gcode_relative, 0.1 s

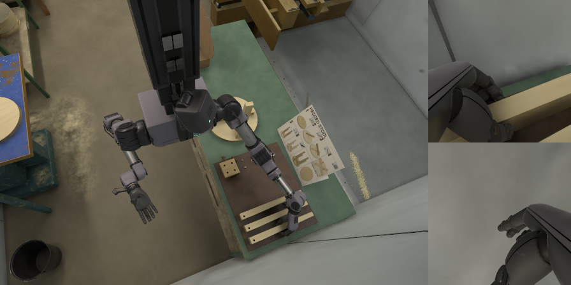R 310 -285 1244, 53 17 83, 81 18 -56, 96, tips 15 -12 123, 26 105 124, 5 106 125, -16 106 122, -40 102 103. L 605 379 903, 0 -50 -87, -100 6 -4, 26, tips 15 -28 124, 23 -70 125, 5 -68 125, -13 -67 121, -32 -65 109. Base. Camera 562 -95 2409, -36 19 -92, 35 94 5

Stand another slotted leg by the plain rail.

T2 G91 G1 X0.0 Y0.0 Z0.0 A0.0 B0.0 C0.0 S10.8
T2 M100 (middle) 0.0 -0.3 0.9
